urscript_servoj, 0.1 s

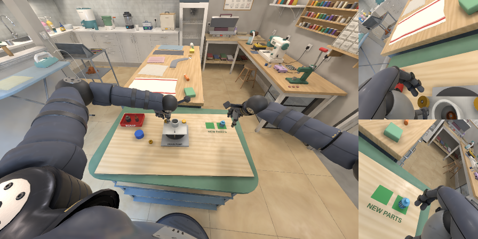R joints 81 25 -89 79 -124 58 -132, 667 -67 163, 0 0 -100, 97 26 0, 59, tips 14 9 124, 24 84 126, 6 83 125, -10 40 66, -21 39 59. L joints 91 48 -109 106 51 -87 116, 553 288 142, 1 0 -100, -63 -78 0, 28, tips 15 -25 124, 24 -69 125, 6 -69 125, -10 -41 64, -21 -39 57. Torso joints 793. Base. Head 22 46. Camera 125 30 646, 65 26 -72, 38 -93 0
servoj([1.4122, 0.4411, -1.5585, 1.3835, -2.1650, 1.0110, -2.3057]) # right
rq_move(98) # right
set_thumb([0.014, 0.009, 0.124]) # right
set_index([0.024, 0.084, 0.126]) # right
set_middle([0.006, 0.083, 0.125]) # right
set_ring([-0.010, 0.040, 0.066]) # right
set_little([-0.021, 0.039, 0.059]) # right
servoj([1.5924, 0.8431, -1.9037, 1.8587, 0.8837, -1.5152, 2.0296]) # left
rq_move(180) # left
set_thumb([0.015, -0.025, 0.124]) # left
set_index([0.024, -0.069, 0.125]) # left
set_middle([0.006, -0.069, 0.125]) # left
set_ring([-0.010, -0.041, 0.064]) # left
set_little([-0.021, -0.039, 0.057]) # left
set_torso([0.793])
set_base([0.000, 0.000, 0.0000])
set_head([0.3854, 0.7990])

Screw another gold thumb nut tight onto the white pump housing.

rq_move(99) # right
set_thumb([0.015, 0.009, 0.124]) # right
set_middle([0.006, 0.084, 0.125]) # right
servoj([1.5428, 0.7159, -1.8119, 1.6825, 1.0611, -1.7676, 2.3489]) # left
rq_move(181) # left
set_thumb([0.015, -0.026, 0.124]) # left
set_middle([0.006, -0.068, 0.125]) # left
set_ring([-0.010, -0.041, 0.066]) # left
set_little([-0.021, -0.039, 0.059]) # left
set_base([0.000, 0.000, 0.0001])
